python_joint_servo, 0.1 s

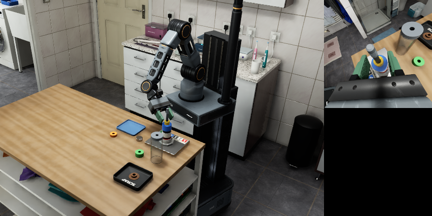R joints -9 22 124 83 57 40, 438 221 157, 8 86 -51, 99 -10 -1, 46. Torso joints 551. Base. Camera 1338 1299 1001, -55 -68 -49, -79 62 3
arm.servo_j([-0.163, 0.380, 2.172, 1.454, 0.995, 0.702])
arm.gripper.move(0.046)
torso.move(0.551)
base.move(0.000, 0.000, 0.000)

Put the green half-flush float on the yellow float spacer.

arm.servo_j([-0.101, 0.365, 2.154, 1.374, 1.043, 0.733])
arm.gripper.move(0.049)
